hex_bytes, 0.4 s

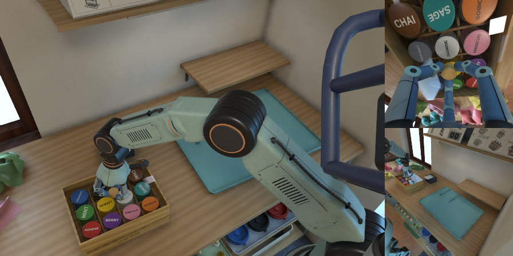R -196 849 556, -11 99 -1, -19 -3 -98, 22, tips 0 -19 145, 17 10 145, -17 10 146. Base. Camera 974, 4 71 71, 100 -5 0

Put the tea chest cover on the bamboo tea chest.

81D7FD8DB800800800F29800800800800800800800800800800800800
